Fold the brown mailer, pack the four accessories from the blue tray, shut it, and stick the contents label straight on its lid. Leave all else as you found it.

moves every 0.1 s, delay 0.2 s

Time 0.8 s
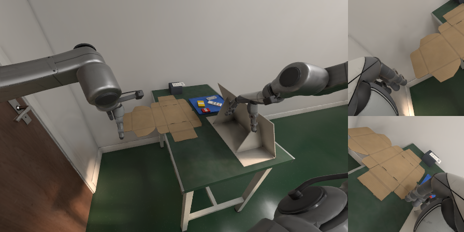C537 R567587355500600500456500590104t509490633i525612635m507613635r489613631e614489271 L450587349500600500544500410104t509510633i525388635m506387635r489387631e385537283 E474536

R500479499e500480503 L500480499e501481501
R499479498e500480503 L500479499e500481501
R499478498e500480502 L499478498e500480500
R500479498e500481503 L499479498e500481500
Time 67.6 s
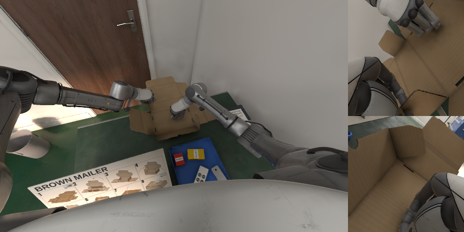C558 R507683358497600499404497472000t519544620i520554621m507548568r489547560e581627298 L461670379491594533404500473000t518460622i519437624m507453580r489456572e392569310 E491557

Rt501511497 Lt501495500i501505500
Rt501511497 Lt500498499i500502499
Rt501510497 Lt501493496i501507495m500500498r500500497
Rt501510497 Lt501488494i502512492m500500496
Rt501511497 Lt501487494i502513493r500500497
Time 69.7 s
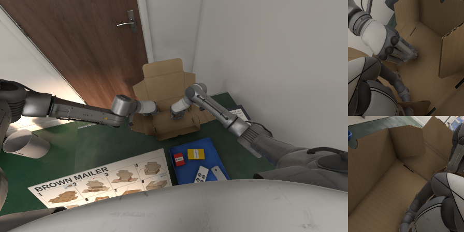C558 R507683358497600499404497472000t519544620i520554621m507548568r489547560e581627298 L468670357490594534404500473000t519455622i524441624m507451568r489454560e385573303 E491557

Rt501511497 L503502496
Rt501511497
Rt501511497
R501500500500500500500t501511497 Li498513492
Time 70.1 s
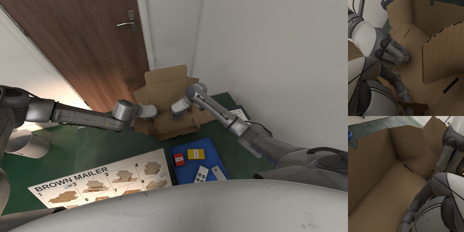C558 R507683358497600499404497472000t519544620i520554621m507548568r489547560e581627298 L469673354490594533404500473000t519456622i524441624m507451568r489454560e384576302 E491557

Rt501511497
Rt501511496 Lt504487494
Rt501511496 Lt503487494i502511493
R500499499t501511496
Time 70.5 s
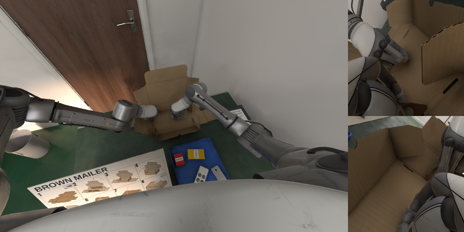C558 R507683358497600499404497472000t519544621i520555621m507548568r489547560e581627298 L469673354490594533404500473000t519456622i519442623m507451567r489454560e384576301 E491557

Rt501511496
Rt502510496
Ri502491495
Rt502509496 Lt503487494i502512493
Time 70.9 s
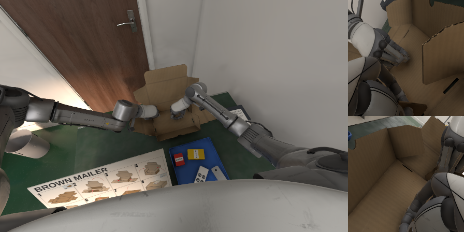C558 R507683358497600499404497472000t519544621i520555622m507548568r489547560e581627297 L469673353490594533404500473000t519456622i519441623m507451567r489454560e384576301 E491557

Rt502507497i501494496m500500501r500499501 L501502498t504481491i504518489
Rt500499499i498501499m500499506r500498505 L501505498t504480490i504519488
R502488498t499493501i497509501r500496508 L501507499t504479490
R504474497t498492501i497510502m499498509r500497508 L500508500
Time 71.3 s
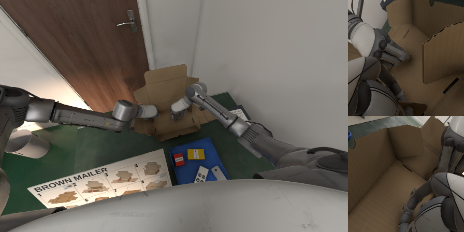C558 R507683358497600499404497472000t519544621i523555622m507548568r489547561e581627297 L469673353490594533404500473000t519455622i519442623m507451567r489454560e384576301 E491557

R507463496499503501500m499500507r500499506 L499507501
R511459495497507501500t500498501
R514461495496511501500i499500500
R516465495495514502500t500501500m500500501
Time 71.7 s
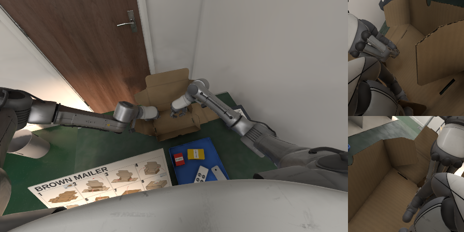C558 R508673357496600499403496474002t517537622i519565624m506546578r489543570e585626298 L470675353491594533404500473000t519456621i520442623m507451567r489454560e385578301 E491557

R517468493494516502500
R517469493495516502500t500501500 L498505502
R512478495496511502500e509502491
R505491498
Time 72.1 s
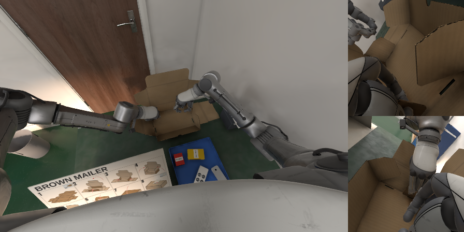C558 R514657354493600494400493494003t517537622i519565624m506547580r489543571e593626294 L470675353490594533404500473000t519456621i520442623m507451567r489454560e384579302 E491557

R500498500499501500500
hold
hold
Rt499497502i499506502m500501502
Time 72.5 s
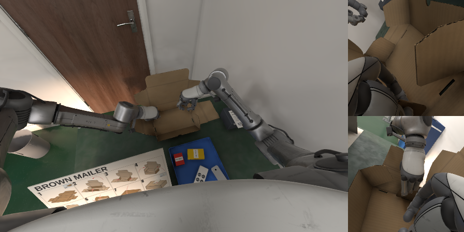C558 R518651353491599492401491504002t518538622i519565624m506547580r489543571e596626291 L470675353490594534404500473000t519456621i520442623m507451566r489454560e384579302 E491557

R500500499t496480510i498529505m499509518r499501508
Rt492457511i501556500m498539539r498518536
Rt490439496i502561488m498577533r496562548
Rt493445483i504544484m500581510r499588527
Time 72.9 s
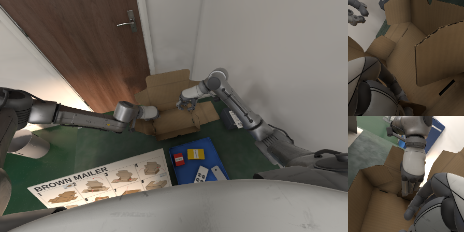C558 R517651353491599492400491504015t516531627i517576627m506549586r489543574e596626291 L470675354490594533404500473000t519456622i520442623m507451566r489454560e385578301 E491557

Rt496468483i506522488m502553492r502578497
Rt498481487i505509494m502521492
Rm501507496r501514492
Ri501500499
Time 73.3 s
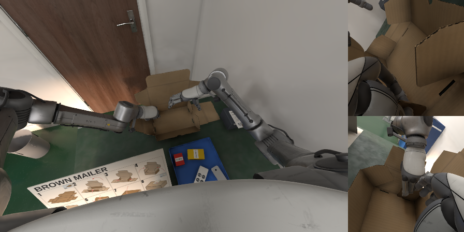C558 R517651353491599492400491504104t507474626i522641614m505636616r487629616e596626291 L470675354490594533404500473000t519456622i520442623m507451566r489454560e385578301 E491557

R501499499500501500500t499491494i500495504m500499502r500498502
R503499497499507502500t501514508i500491507m500494506r500494506 L499505499
R506500494498514505500t502519511i500489510m500491509r500491509 L499506499
R508500492498517506500i500489509m500490509r500490509
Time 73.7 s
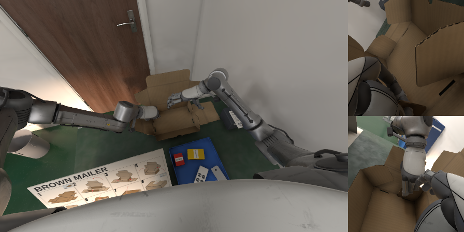C558 R518651353491599492401491505104t506463617i525642613m506642613r488643609e596626291 L470675354490594533404500473000t519456622i520442623m507451566r489454560e385578301 E491557

R508500493498517506500i500489509m500489509r500489509
R507500493498517506500i500489508m500489508r500489508
R507501493498517506500i500489507m500489507r500489507
R507501493498517506500i500494504m500495504r500494504e494514468
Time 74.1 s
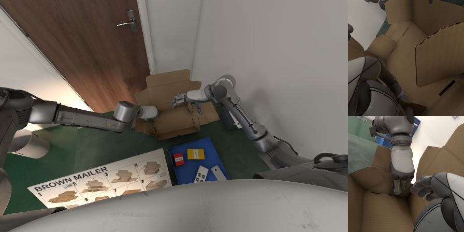C558 R520651350481598492405484528104t508481628i524628625m506630624r489630621e598631279 L470675354490594534404500473000t519456622i520442623m507451566r489454560e385579302 E491557

R507500492498517506500t500501499i500496502m500495503r500495503e491514467
R507500492498517506500t500501500i500499500m500499500
R507500492498517506500t499501500i500495502m500496501
R506500492498517506500i501500500m500499501
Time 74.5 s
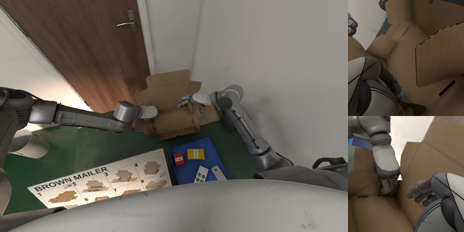C558 R523651347470595495418477552104t508483629i524618632m506620632r489620628e596637265 L470675354490594534404500473000t519456622i520442623m507451566r489454560e385578302 E491557

R507501493497517506500t500503501m501500500
R507501492497517506500t500512503i500496501m500498500
R507500492498517506500t500501501i500501500m501500500
R506500492498517505500t499503501i500498501m500498501
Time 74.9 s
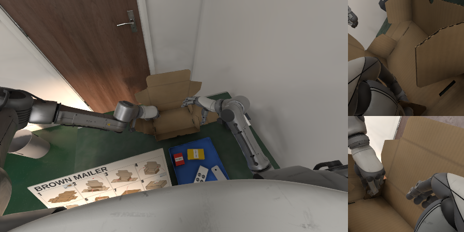C558 R526651345460592501437472572104t508484629i525616632m506618632r489618629e591641251 L470675354490594534404500473000t519456622i520442623m507451566r489454560e385579302 E491557

R506500492498517505500t499495499i500503499m500501501
R506501492498517506500e477503471
R506501492498517506500m500501500e484500472
R507501492498517505500e486499474
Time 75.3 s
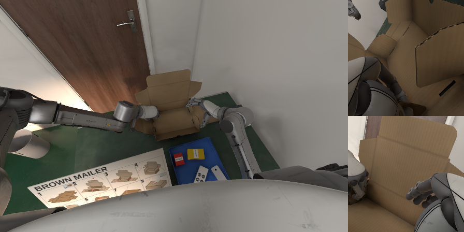C558 R529651342453588509460470587104t509489631i525615633m507617633r489618629e581644236 L470675354490594534404500473000t519456622i520442623m507451566r489454560e385579302 E491557

R506500492498515505500e486499476
R503500495499509504500e491499486
Re496500496
R500500500500501500500
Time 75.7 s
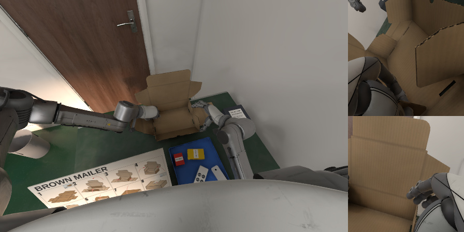C558 R531651339449584518485471594104t508486631i525617632m507618633r489618629e575644224 L470675354490594534404500473000t519456622i520442623m507451566r489454560e385579302 E491557

hold
hold
R501508498505500501500e510496489
R501517496511501502500e518492478
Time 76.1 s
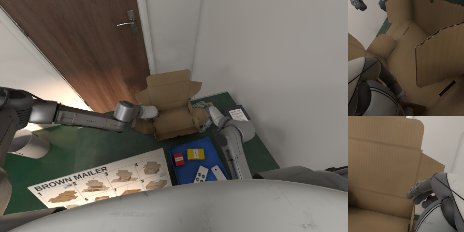C558 R532651339448583520489471595104t508485631i525617632m507618633r489618629e573644223 L470675354490594534404500473000t519456622i520442623m507451566r489454560e385579302 E491557

R502520494513502502500e519490475
R502520494513502502500e517490479
R501521495513502503500
R501520496512502503500
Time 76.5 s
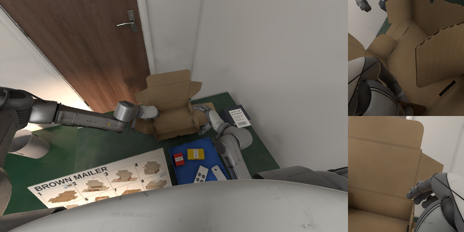C558 R532657338447579531491459591104t508485631i525617632m507618633r489618629e579641216 L470675354490594534404500473000t519456622i520442623m507451566r489454560e385579302 E491557

R499512503504500501500
R497503511495499499500
R495497519489498497500
R494495521486498497500
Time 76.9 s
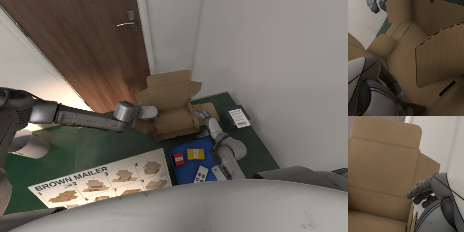C558 R532664338446573542493446584104t508485631i525617632m507618633r489618629e582639212 L470675355490594534404500473000t519456622i520442623m507451566r489454560e385579302 E491557

R495495519486499497500
R496497518488499497500
R495501517487499497500
R495503516486498497500
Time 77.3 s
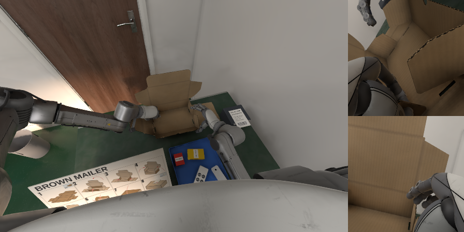C558 R530663345448581527490463592104t508484630i525617632m507618633r489618629e580643225 L470675354490594533404500473000t519456622i520442623m507451566r489454560e385579302 E491557

R496504513487498497500
R497504509489499497500
R498505507490499497500t500502500
R498505506491498498500i500499501m500498501r500499501
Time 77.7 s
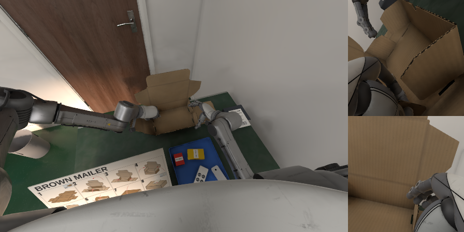C558 R528665351450586508486483597104t508484630i525617632m507618633r489618629e581645240 L470675354490594533404500473000t519456622i520442623m507451566r489454560e385579302 E491557

R497505506491499498500t500505502i500498501r500496502
R498506505493500498500t500513504i500494502m498497501r500494502
R498508504499501500500t500521504i499490502m497497500
R498510502505502501500t500519504
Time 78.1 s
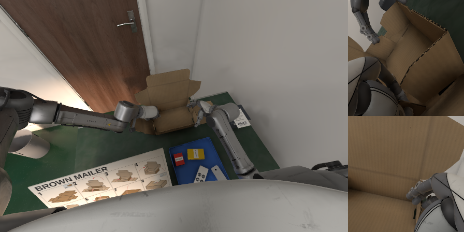C558 R527666354453588495484497599104t508484630i525616633m510614634r488617630e581644250 L470675355490594533404500473000t519456622i520442623m507451566r489454560e385579302 E491557

R499509500504502501500t499512503i500493503m496496502r501497501
Rt499506503i500498502r501495501
R500506501t499502501i500500501m496498501r501493500
Rt499500500i500502500m496500501r501494500
